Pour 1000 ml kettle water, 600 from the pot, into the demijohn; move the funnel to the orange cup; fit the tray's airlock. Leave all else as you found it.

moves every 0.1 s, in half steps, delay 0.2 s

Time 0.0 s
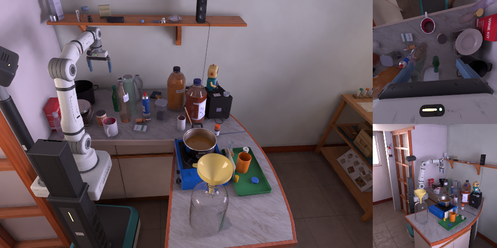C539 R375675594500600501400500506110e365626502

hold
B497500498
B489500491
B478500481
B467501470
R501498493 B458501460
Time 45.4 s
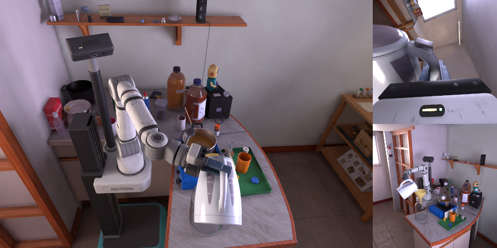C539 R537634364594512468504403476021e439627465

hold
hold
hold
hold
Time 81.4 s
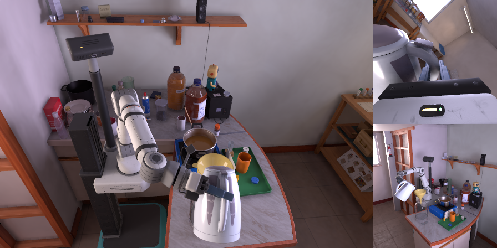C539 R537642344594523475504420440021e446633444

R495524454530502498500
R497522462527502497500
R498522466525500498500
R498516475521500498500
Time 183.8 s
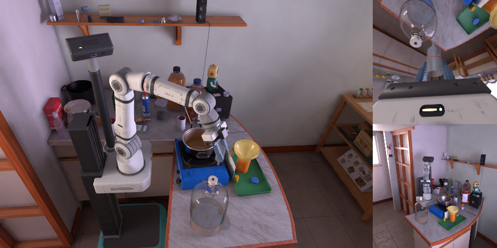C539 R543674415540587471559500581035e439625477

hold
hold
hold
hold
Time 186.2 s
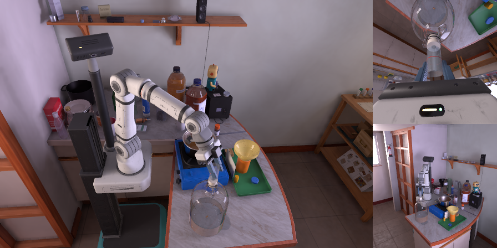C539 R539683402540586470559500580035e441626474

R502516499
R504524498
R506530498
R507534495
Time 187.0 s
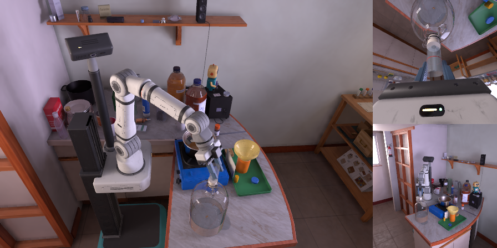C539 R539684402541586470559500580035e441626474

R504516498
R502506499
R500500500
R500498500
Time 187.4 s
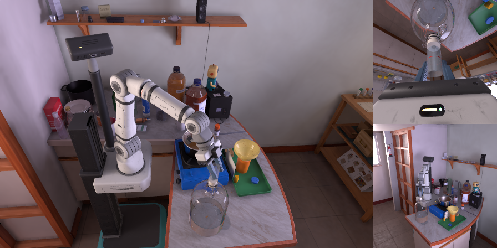C539 R539684402541586470560500580035e441626474

hold
hold
hold
R500500500502498499521
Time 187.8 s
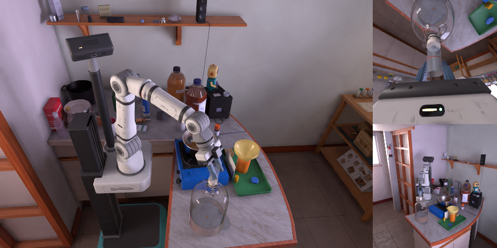C539 R539684402540586470559500580035e441626474

hold
R500500500500500500500
hold
hold
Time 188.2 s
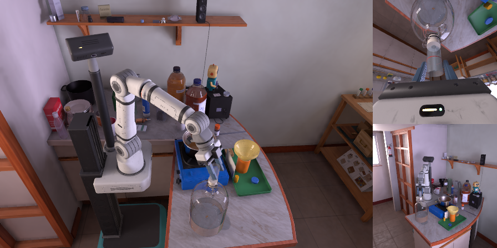C539 R539684402541586470559500581052e441626474

hold
hold
hold
R480490515
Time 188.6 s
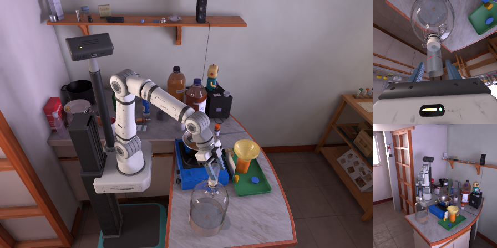C539 R539684402541586470559500581056e441626474

R460480535500498500500
R453474562500492500500
R465480585502484499500
R493492605502474499500
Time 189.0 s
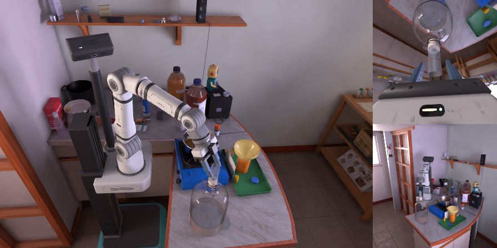C539 R533681409541586471557500582056e434625480

R515502620502464499485
R527506628502460499500
R531510626504458498500
R531516617504456498500
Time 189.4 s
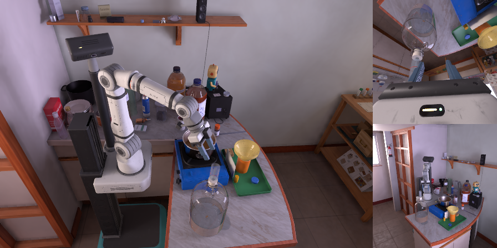C539 R534680432547586481538499593049e424625485

R533522606504452498500
R536528589503452497500
R538534573503452497500
R537542556504452498500
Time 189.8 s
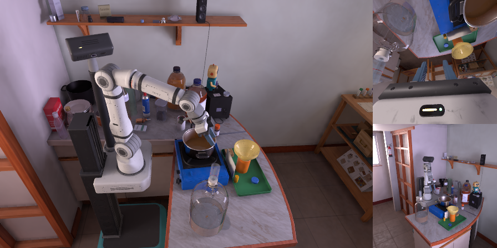C539 R540684454552586498507498600041e423625484

R538548542504452498500
R540550531504454498500
R538552523503454497500
R537554515503452497500
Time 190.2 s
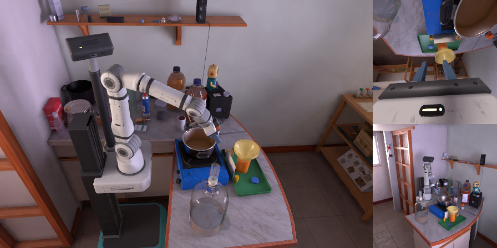C539 R548693463550585517474496597041e432625481

R536558508503452497500
R536560502504454498500
R536560497504454498500
R535560496503454497500
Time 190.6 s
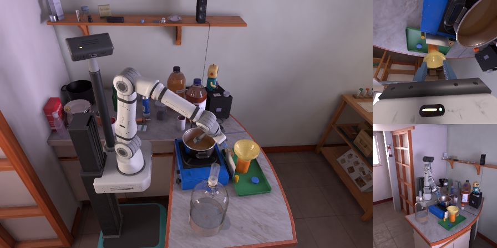C539 R555705465543584534444495583041e448627475

R536560493501454497500
R536560493501454497500
R534562494501454497500
R534562494503454497500
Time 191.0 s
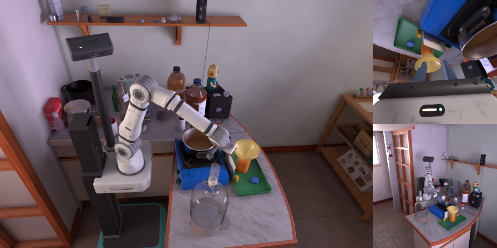C539 R563717464531583547420495560041e466632468

R534560494503454497500
R534560492503454497500
R534562492501454497500
R534562492501454497500
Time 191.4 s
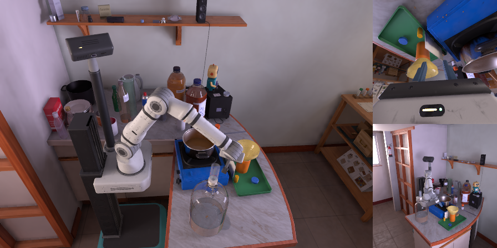C539 R570730463515581556405496530041e483642460

R534562492502454499500
R533562490504454498500
R533562490503454497500
R533560490501454497500
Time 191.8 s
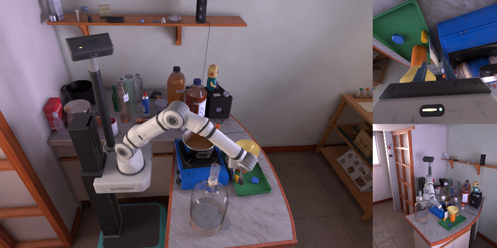C539 R577742461496580559400497498041e500657455

R533560490501456497500
R532558488501458497500
R528552488501462497500
R517530495502476499500
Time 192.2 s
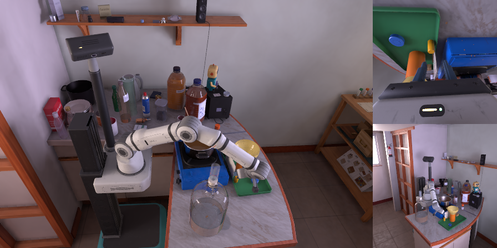C539 R584755459479580556406499466041e513676453

R506512499
hold
hold
hold
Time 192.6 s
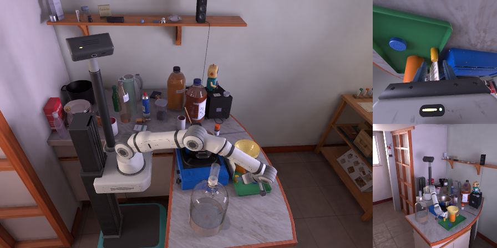C539 R586759458473580554410500456041e518684453

hold
hold
R492508517
R484520533
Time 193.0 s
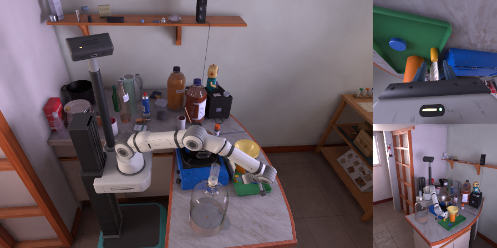C539 R586759458474580554410500456041e518683453

R481526541499500498500
R483526536
R488528527
R491526519
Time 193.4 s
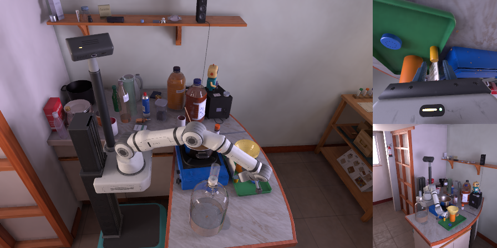C539 R583763465474580554410500457041e517679456

R493516509
hold
R500500500
R500500500500500500460
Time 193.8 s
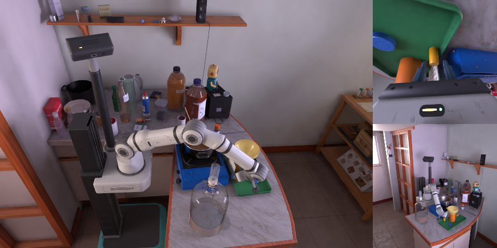C539 R582767468474580554410500457041e517679457

hold
R500498500
hold
hold
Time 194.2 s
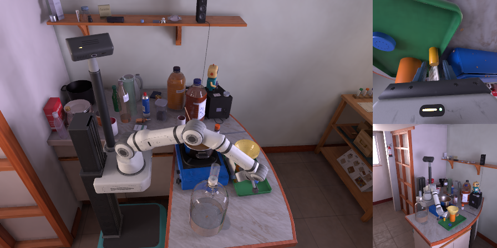C539 R582767468474580554410500457031e517679457

hold
hold
hold
R503482492
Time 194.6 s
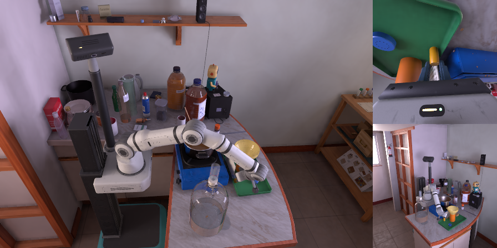C539 R582767468474580554410500457022e517679457

R509464481
R515442465500502500500
R517432458500506500500
R509422466500520500500
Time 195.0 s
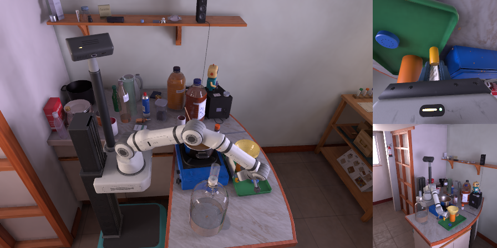C539 R583761464474580554410500457022e516679456

R496420480500532500500
R484424494500540500500
R480432500500542500500
R481436502500544500500
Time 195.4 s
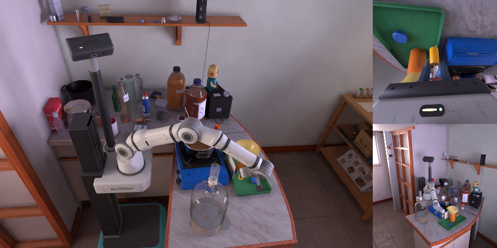C539 R583745459486580558403500475022e509669454

R481436502500542500500
R480436500500542500500
R480436500500542500500
R479436496500544500500
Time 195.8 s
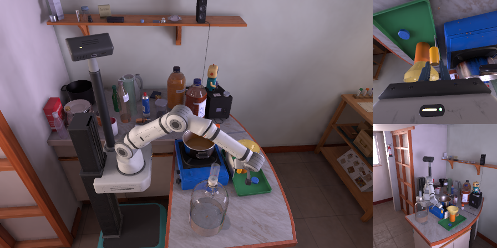C539 R579732459504580560400500506022e496654455

R478434494500544500500
R476434491500542500500
R475434487500542500500
R471432484500542500500
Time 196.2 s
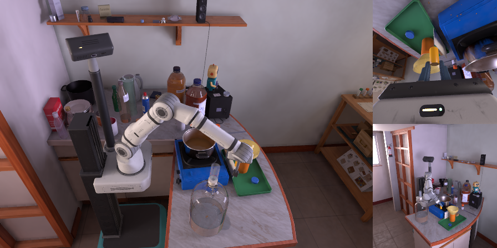C539 R575719458522580556407501536022e482642459

R467430479500544500500
R464430472498544501500
R462430467498542501500
R459428461500542500500
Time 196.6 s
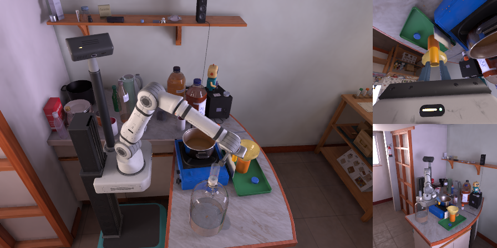C539 R569705454538580547422501563022e466633465

R456428454500544500500
R450426445500544500500
R446424441498542501500
R445424439500542500500
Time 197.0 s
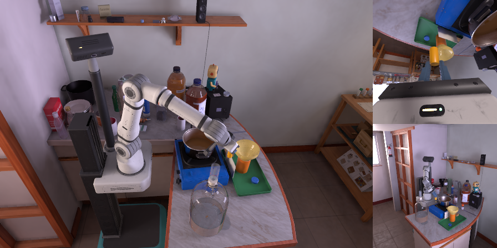C539 R559690445551580533445500584022e450628470

R446424441500542500500
R450428441500544500500
R453430442498544501500
R456438443498544501500
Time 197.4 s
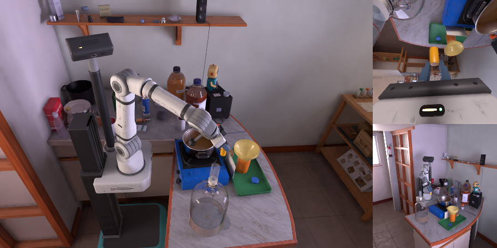C539 R548675432559579516473500596022e439625476

R457446442501540502500
R464458446500528500500
R473472453500514500500
R482484464
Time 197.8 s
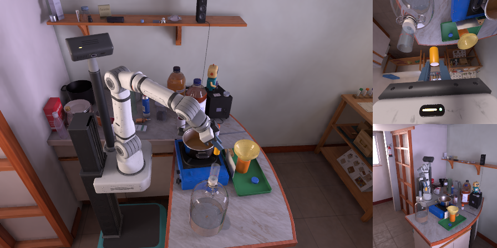C539 R540664421560580501499500600022e434625479

R489494474
R496498486
hold
hold
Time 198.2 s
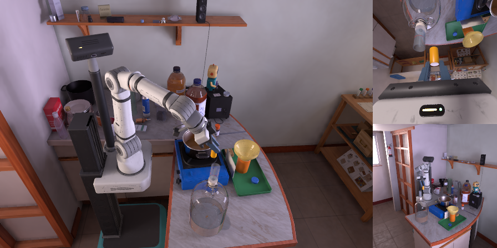C539 R537661415560580499501500600022e434625478

hold
hold
hold
R500500500500502500500
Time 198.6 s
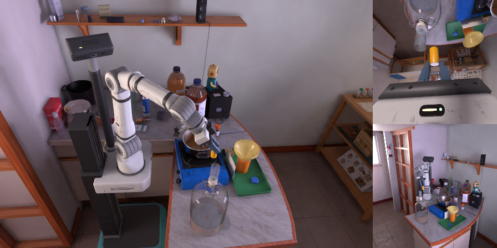C539 R537661415560580499501500600022e434625478

hold
hold
R502500475
R505500452
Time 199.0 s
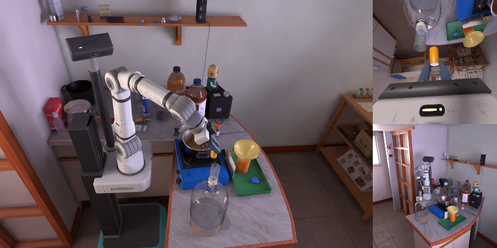C539 R537661415560580499502500600022e434625479

R507504445
R506506458
R502510480
R500516491
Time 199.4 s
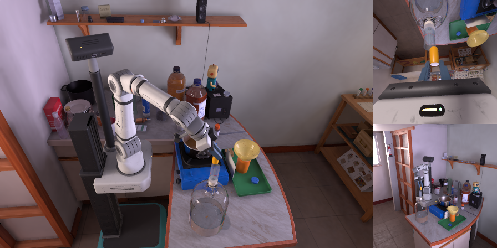C539 R538662406560580499502500600022e439626473

R501518497
R500516500
R498516501
R498518501
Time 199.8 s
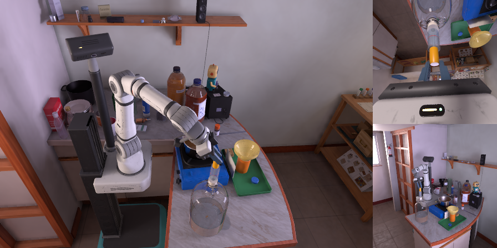C539 R538665405560580499502500600022e439626473

R500520500
R500524500
R500526500
R500524500
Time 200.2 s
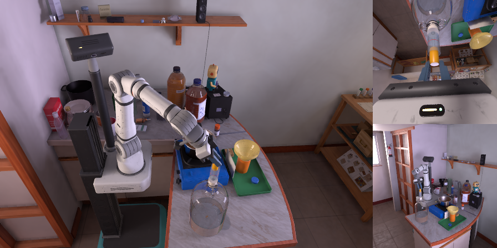C539 R538670405560580499502500600022e439626473

R500516500
hold
hold
hold
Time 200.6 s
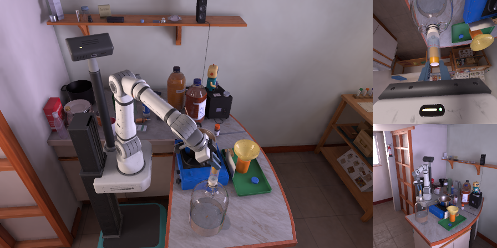C539 R538673405560580499502500600022e439626473

R500500500500500500519
hold
hold
hold
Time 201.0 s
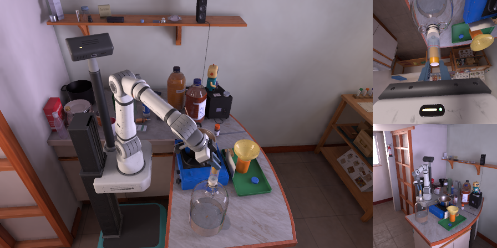C539 R538673405560580499502500600027e439626473

hold
hold
hold
hold
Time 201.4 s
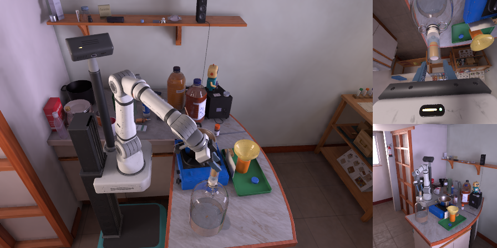C539 R538673405560580499502500600041e439626473

R503482516498494501521
R511470535499488503500
R533472547499476503500
R556490548499464503500
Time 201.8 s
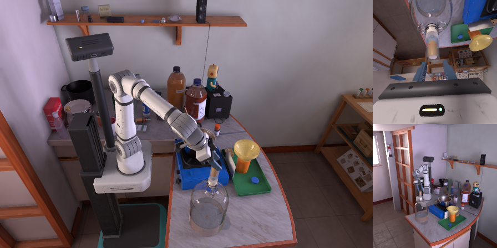C539 R539670408560580500498501600046e439626474

R569498544499456503500
R570500546499456503500
R567500549497456503500
R569504549497456503500
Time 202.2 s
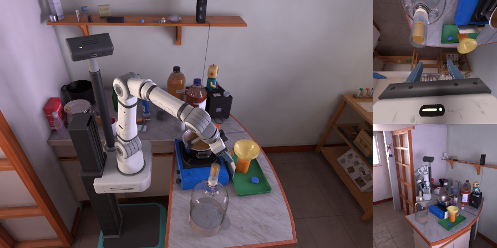C539 R551669418556582515471502596062e448627468

R571514548499456503500
R571528548499456503500
R570550550499458503500
R568572551499460503500
